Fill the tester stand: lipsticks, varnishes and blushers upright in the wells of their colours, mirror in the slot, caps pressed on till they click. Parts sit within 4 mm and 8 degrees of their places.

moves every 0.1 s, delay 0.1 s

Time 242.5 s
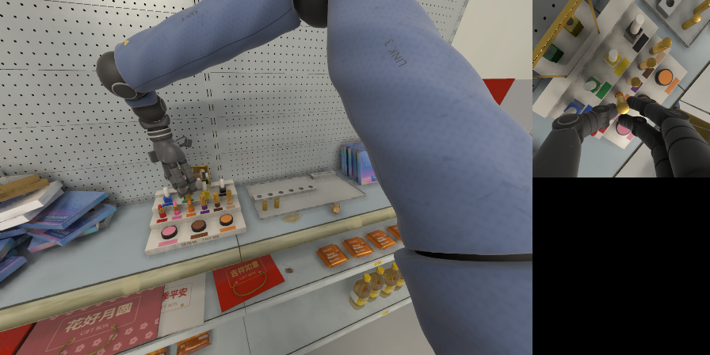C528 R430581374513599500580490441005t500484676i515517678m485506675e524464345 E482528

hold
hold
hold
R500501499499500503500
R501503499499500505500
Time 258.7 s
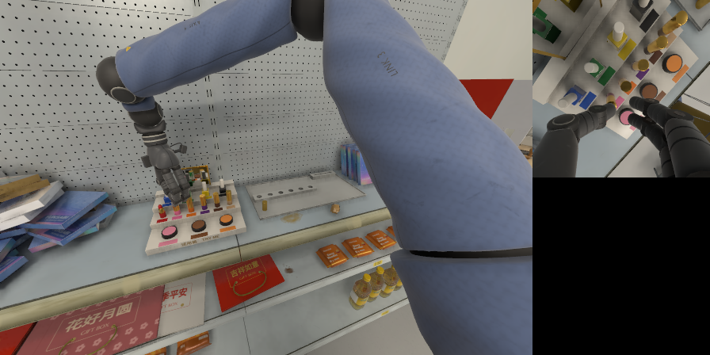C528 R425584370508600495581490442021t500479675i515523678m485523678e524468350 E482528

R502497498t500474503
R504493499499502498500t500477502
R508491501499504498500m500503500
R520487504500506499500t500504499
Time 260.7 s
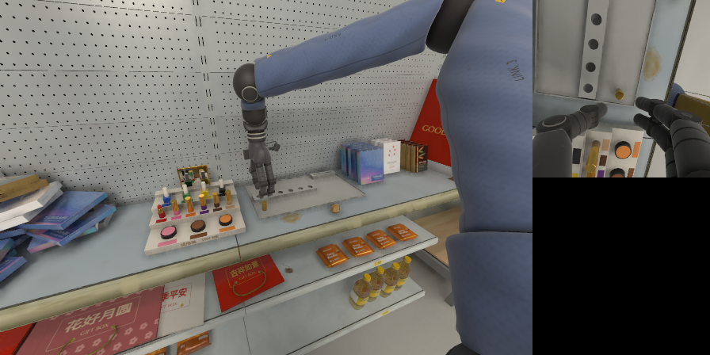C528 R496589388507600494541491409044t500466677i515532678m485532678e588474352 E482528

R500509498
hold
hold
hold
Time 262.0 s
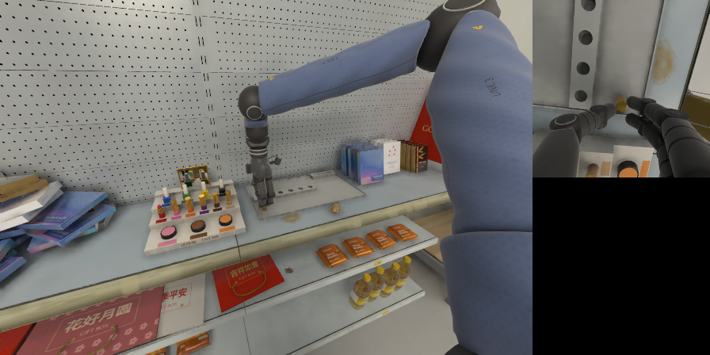C528 R496602389506600494541493409015t500480676i515518678m485518678e589481357 E482528

R500503498t500508498i500493498m500494499
Rt500513495i500490496m500490497
Rt500513495i500489496m500491497
Ri500488496
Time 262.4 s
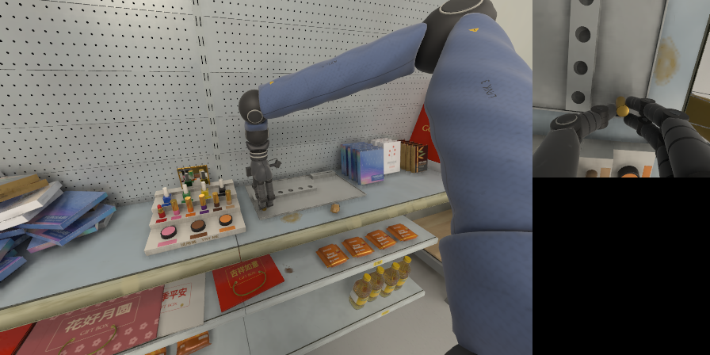C528 R496603389506600495541493409008t500484675i515517678m485512676e589481358 E482528

R499499499
Rt500509497i500486496
Ri500485495m500498500
R499497499
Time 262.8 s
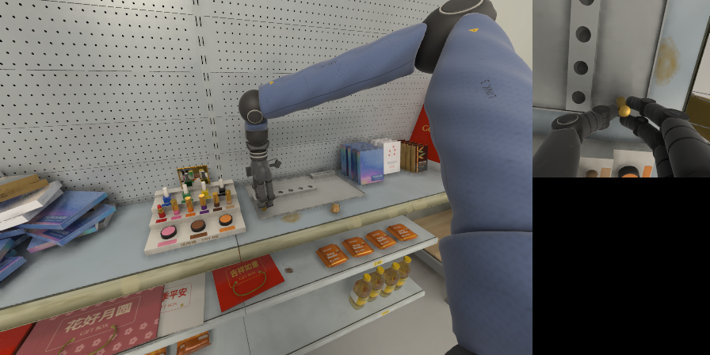C528 R496603389506600495541493409005t500485675i515517678m485508675e589481358 E482528

R499494499
R499490498i500488496
R500488498t500508497i500489496m500501500
R500489498t500507497i500490496m500502500
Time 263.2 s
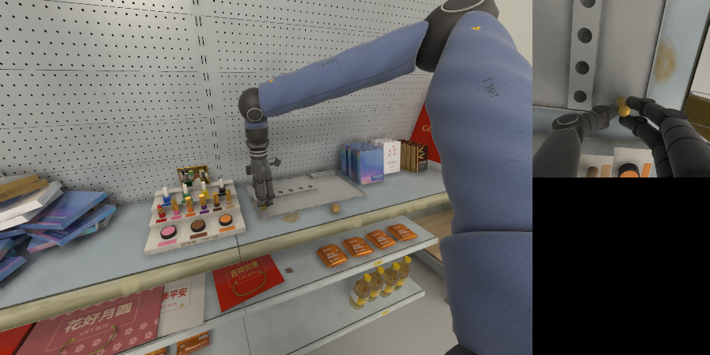C528 R496601389506600495541493409005t500485675i515517679m485507675e589480357 E482528

R500492499t500506498
Rt500505499i500490497m500502501
R499498499t500505498i500488495
Rt500506498i500488496
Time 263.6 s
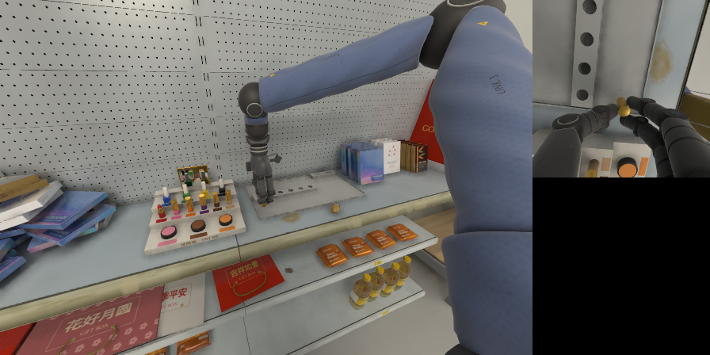C528 R496598389506600495541493409006t500484676i515517679m485509675e590479356 E482528

Ri500489496m500499500
R499497499t500508497i500488496
R498492499t500511496i500486495m500496499
R496485498i500485495
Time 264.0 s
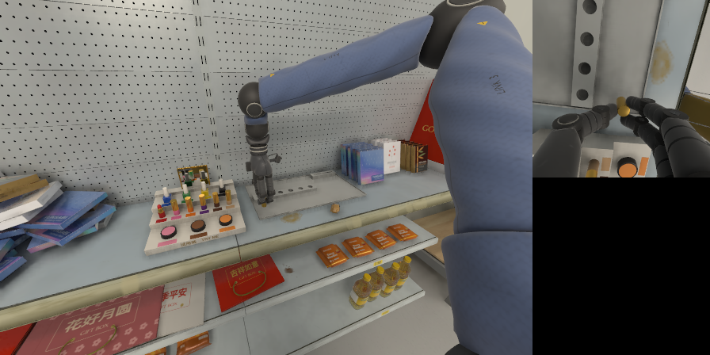C528 R496598389506600495541493409006t500484676i515517678m485509676e589479356 E482528

R487474496m500497499e492488494
R477466493499500500500t500511496i500483494m500498499e482483493
R464466490e471483495
R455470489499500500500e464487498
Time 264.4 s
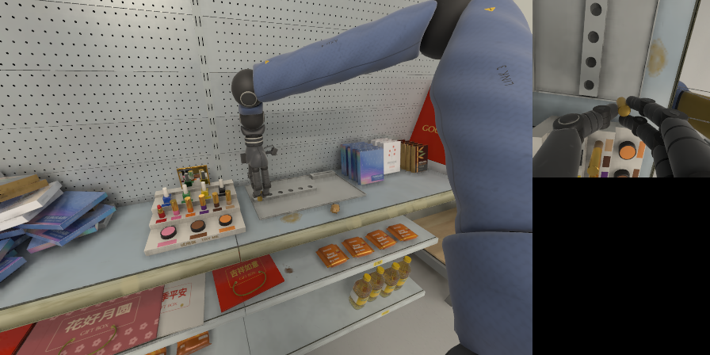C528 R489587387505600494541492409004t500485676i515517679m485507675e582472353 E482528

R449476488e459490501
R447481488498500500500e456493502
R446485487e454496503
R446489487e456498502
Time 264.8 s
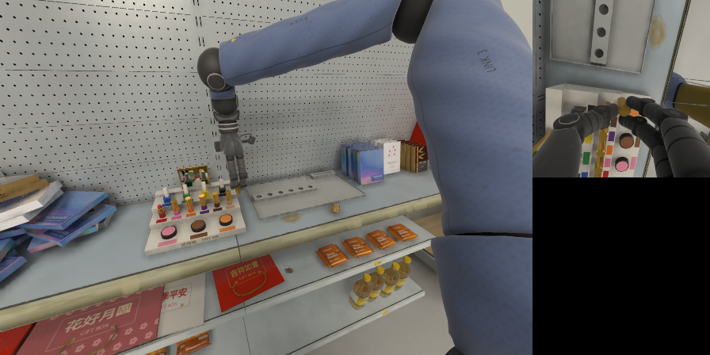C528 R468578383506600492541490409004t500485676i515517679m485506675e563468352 E482528

R445491486499500501500e455499502
R445493486e454502501
R445495486499500501500e453504501
R445497486499500501500e452506500
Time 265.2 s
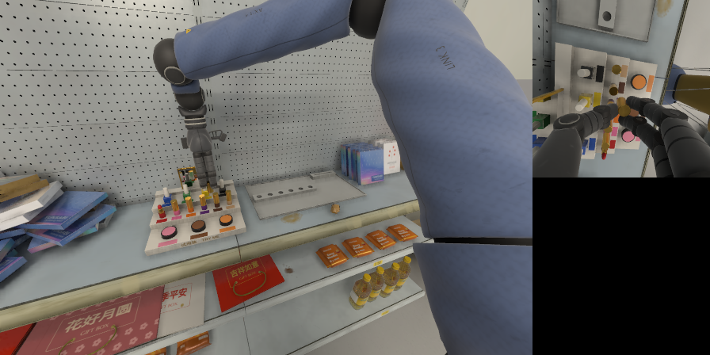C528 R444574377505599491541489409004t500485676i515517679m485506675e542467352 E482528

R445499487499500501500i500482493m500500501e452507499
R445501487499500501500e451509497
R451504488
R458506489499501501500
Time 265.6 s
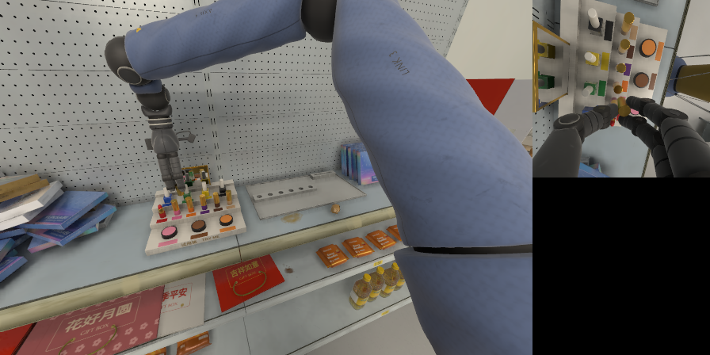C528 R422575372505599489541488410004t500485676i515517679m485506675e522470349 E482528

R467509491
R477512494499500501500
R488511496
R496508498
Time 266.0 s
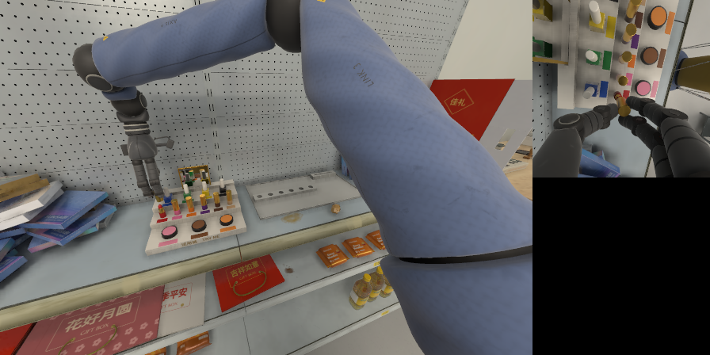C528 R409579369505599487541486410004t500485676i515517679m485506676e513474350 E482528

R500504499
hold
hold
hold
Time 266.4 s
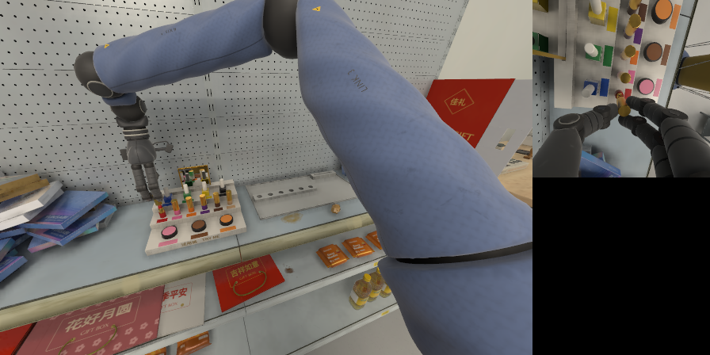C528 R409581369504599487541487410004t500485676i515517679m485506676e513475351 E482528

hold
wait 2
R500500498500500501500
R500501498500500502500
R500504499
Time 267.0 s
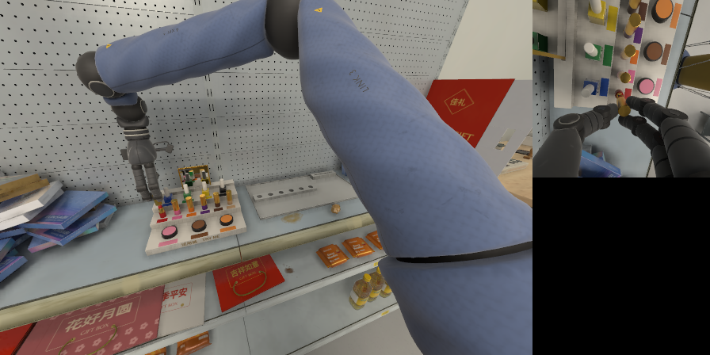C528 R409582369503599487541487410004t500485676i515517679m485506676e515476352 E482528

R500507499
R499509498
R499510498
R500510498
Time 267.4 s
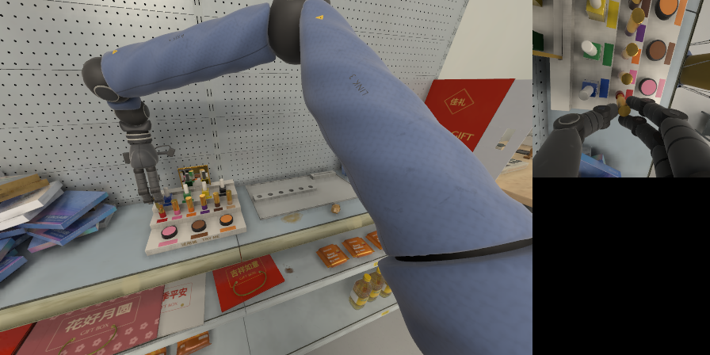C528 R409585369502599487541487410004t500485676i515517679m485506676e515478354 E482528

R500509499
R499507499
R499506499
hold
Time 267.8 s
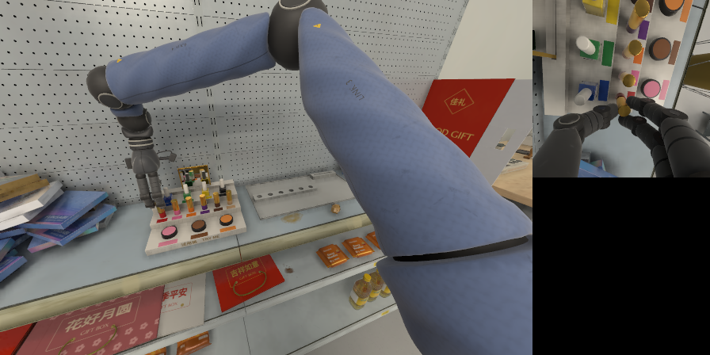C528 R409589369502599487541487410004t500485676i515517679m485506676e515480356 E482528

hold
hold
hold
Rt500505498i500490497
Rt500499500i500499500
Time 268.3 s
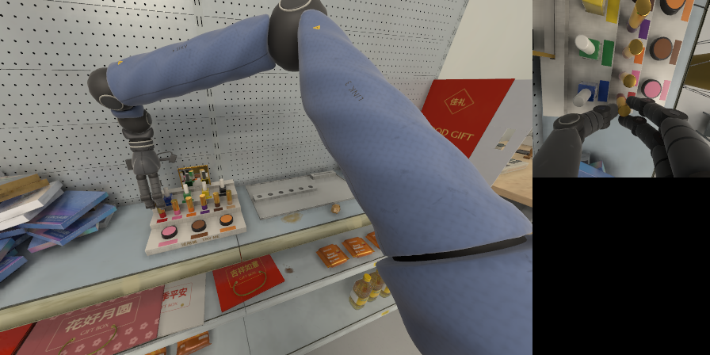C528 R409589369502599487541487410004t500485676i515517679m485506676e515480356 E482528

R500498498t500498500i500501500m500502500
R500497498t500497500i500503500m500503500
R499493499t500497499i500504499m500505500
R499489499t500493500i500506499m500512501
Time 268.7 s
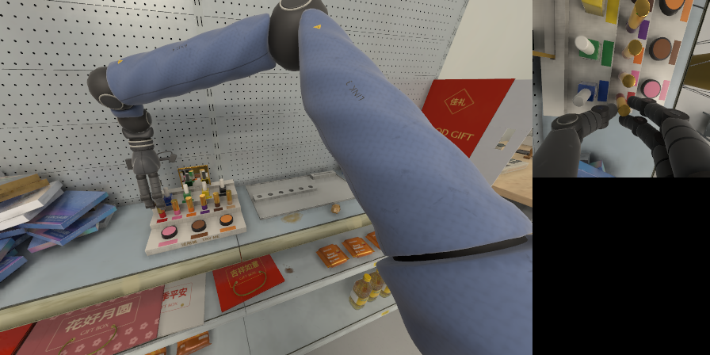C528 R409588369502599487541487410010t500482676i515520679m485508675e515480355 E482528

R500486497t500495500m500514502e498492493
R501486495i500502499m500511502
R503488492501500499500t500499500
R505492489501500498500t500499500i500499500
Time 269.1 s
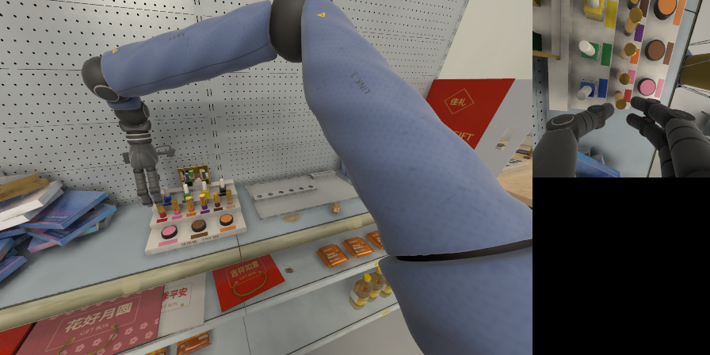C528 R410583368503599488541488410023t500477676i515524678m485521677e516476353 E482528

R506495488501500498500i500499500m500501501
R506498489
R503501492501500499500
R501504495
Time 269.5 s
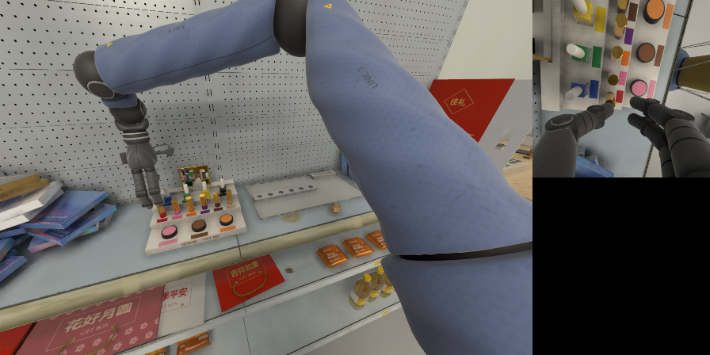C528 R412582364504599489541488409024t500476676i515523678m485522678e517474352 E482528

R499506497
R499507499
R500508499t500498501
R500509499
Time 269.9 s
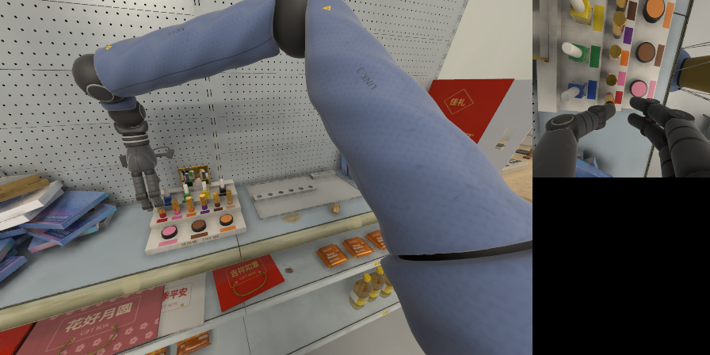C528 R412584364504599490541489409020t500480674i515523678m485522678e517475353 E482528

R500509498t500495503
R500509498t500493504
Rt500492505
Rt500491505
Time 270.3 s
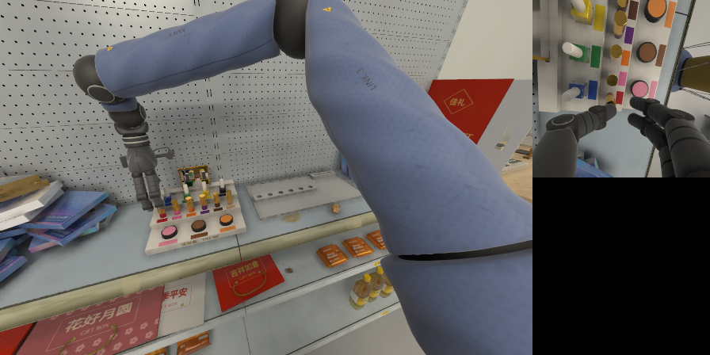C528 R412584364504599491541490409019t500481674i515523678m485522678e517475353 E482528

Rt500489505
R500510497t500488505
R500509497t500484505i500503500m500504500
R500503498t500473504i500512500m500513500
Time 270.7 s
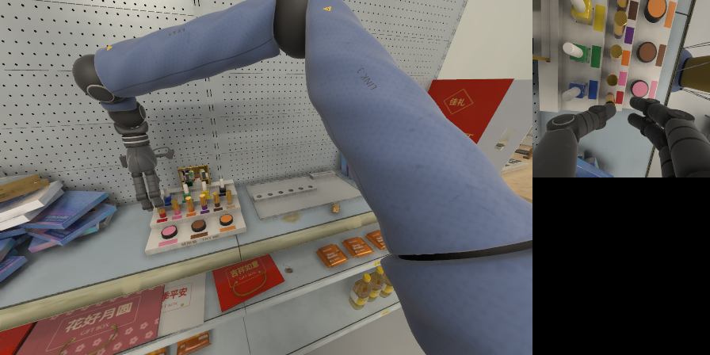C528 R412584364504600491541490409021t500479675i515523678m485523678e516475353 E482528

R500497498t500461502i500520500m500521500
R500493499t500454499i500525500m500525500
R501488499t500467497i500518500
R502477499t500497499e501484488
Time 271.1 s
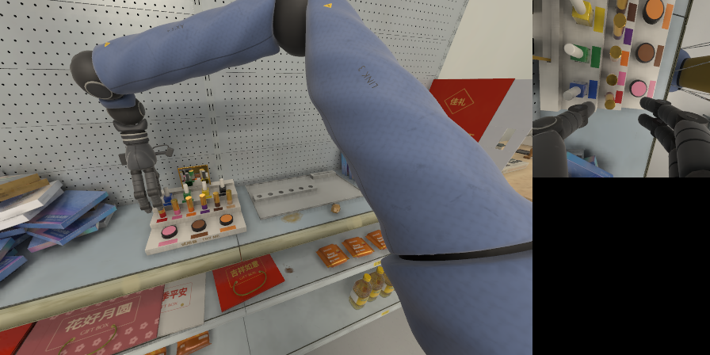C528 R413581364505599489541488409090t500434677i515547678m485547678e517473351 E482528

R505468499501500500500t500513500e503472477
R510461501t500516501e508470475
R517459504502500500500e515475480
R524461508502500501500t500504500e523479486
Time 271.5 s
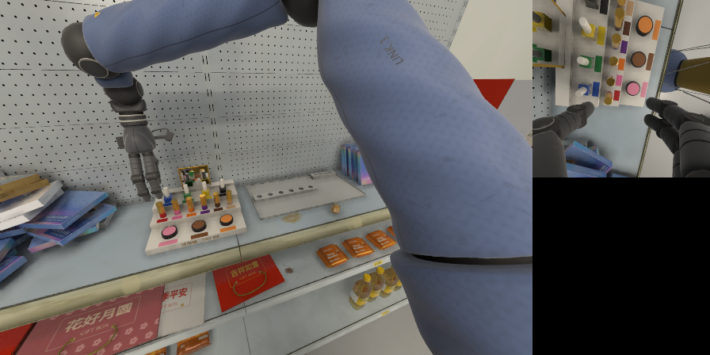C528 R417566365504600491541490409081t500446677i515550678m485550678e522462342 E482528

R531466509502500501500e529482489
R535473509502500501500e531485491
R535479509502500500500e531488494
R533485508502500500500e529492496
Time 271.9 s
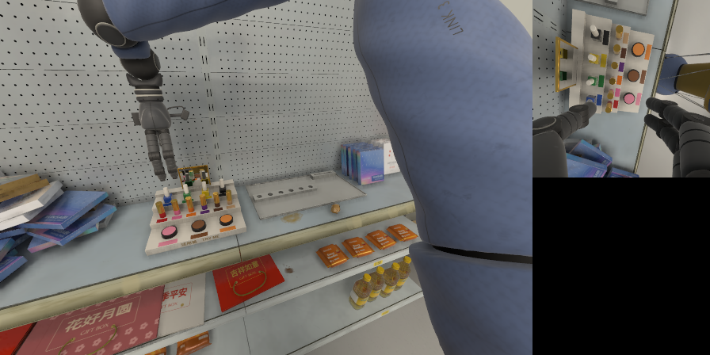C528 R431554370502600494541494409080t500448677i515550678m485550678e536454338 E482528

R529490507502500500500
R523494506502500500500
R518495504502500500500
R512498502502500500500
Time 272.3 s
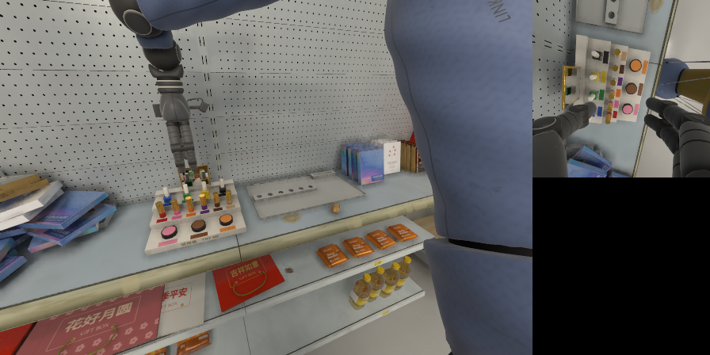C528 R442551373501600497541497409080t500448677i515550678m485550678e547452337 E482528

R507498501
hold
R500499498
hold
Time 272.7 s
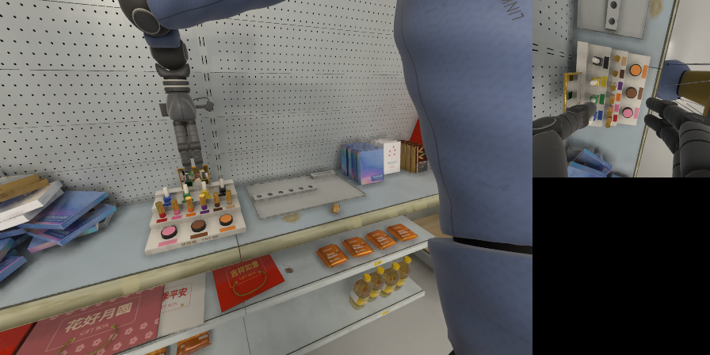C528 R444551374501600498541498409080t500448677i515550678m485550678e549452337 E482528

hold
hold
hold
hold
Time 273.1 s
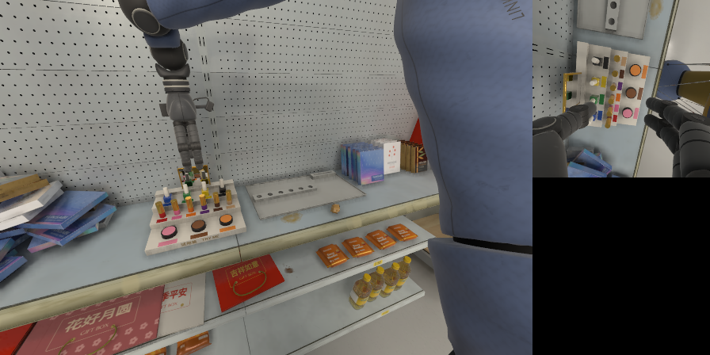C528 R444551374501600498541498409080t500448677i515550678m485550678e549452337 E482528

hold
hold
hold
hold
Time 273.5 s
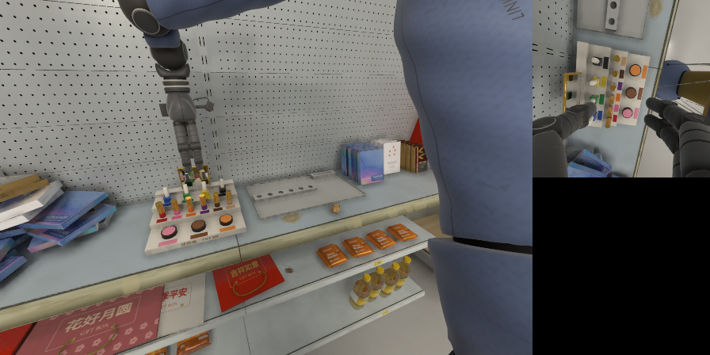C528 R444551374501600498541498409080t500448677i515550678m485550678e549452337 E482528

done
